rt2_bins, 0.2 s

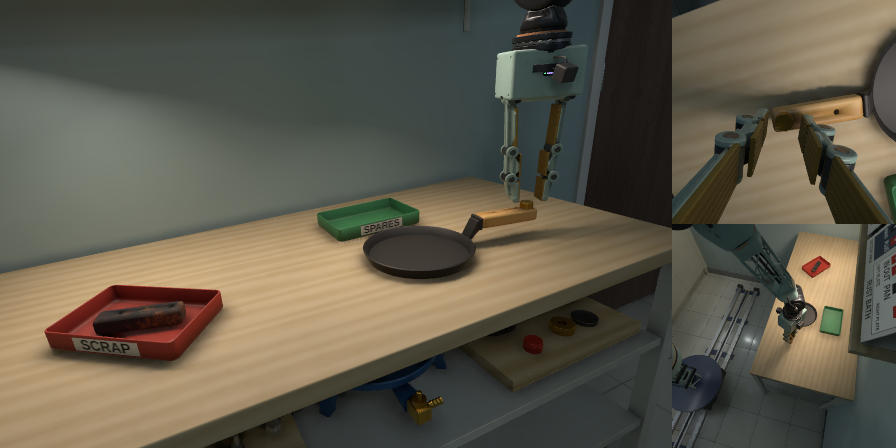R 764 321 896, 0 0 -100, 44 90 0, 39. Camera 241 927 1115, 87 -35 -34, -40 -91 -8

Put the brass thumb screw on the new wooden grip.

0 128 128 122 128 128 128 199
